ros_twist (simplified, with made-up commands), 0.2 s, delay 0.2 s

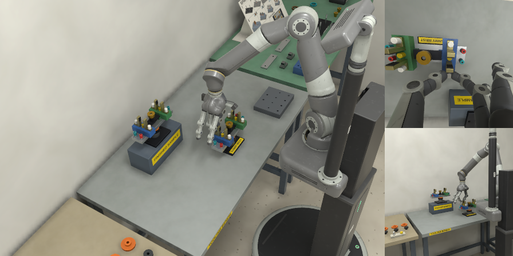R 486 148 161, -1 4 -100, -14 99 4, 7, tips 0 -16 175, 30 105 172, 0 14 178, -30 95 176. Base. Camera -394 1237 1494, 49 -53 -69, -77 -64 -6

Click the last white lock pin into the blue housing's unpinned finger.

twist: {linear: {x: 0.000, y: 0.000, z: 0.000}, angular: {x: 0.00, y: 0.00, z: 0.00}}
gripper: {position: 0.000}
thumb: {thumb_x: 0.000, thumb_y: 0.000, thumb_z: 0.000}
index: {index_x: 0.000, index_y: 0.000, index_z: 0.000}
middle: {middle_x: 0.000, middle_y: 0.000, middle_z: 0.000}
ring: {ring_x: 0.000, ring_y: 0.000, ring_z: 0.000}
cmd_vel: {linear: {x: 0.000, y: 0.000}, angular: {z: 0.00}}
